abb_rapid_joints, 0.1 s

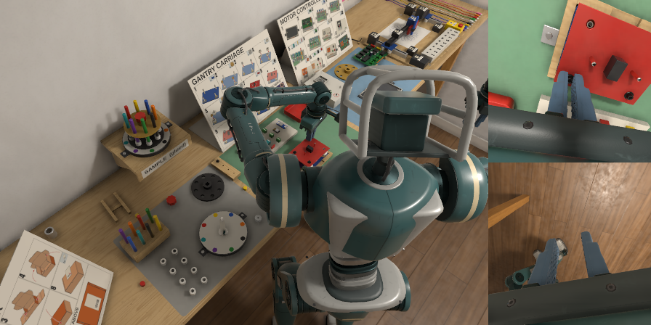R joints 102 73 -104 77 -86 88 -159, 457 -520 974, 0 1 -100, -30 -95 -1, 30. L joints 93 20 -104 92 92 -78 122, 463 49 913, 1 1 -100, -77 64 0, 7. Torso joints 398. Base. Camera -473 318 1946, 62 -2 -78, -3 -100 0
T_ROB_R: MoveAbsJ [101.6,73.2,-103.9,77.0,-85.6,88.1,-159.0], vmax, fine, tool0;
T_ROB_R: g_MoveTo 30.4;
T_ROB_L: MoveAbsJ [93.5,20.2,-103.9,92.1,92.0,-77.5,121.9], vmax, fine, tool0;
T_ROB_L: g_MoveTo 6.8;
Set_torso [398.0];
Set_base [0.0,0.0,0.0];

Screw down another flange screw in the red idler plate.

T_ROB_R: MoveAbsJ [101.7,73.1,-103.8,76.9,-85.6,88.2,-159.1], vmax, fine, tool0;
T_ROB_L: MoveAbsJ [92.5,20.6,-102.8,92.4,90.8,-78.0,93.1], vmax, fine, tool0;
T_ROB_L: g_MoveTo 0.0;
Set_base [-0.1,-0.2,0.0];
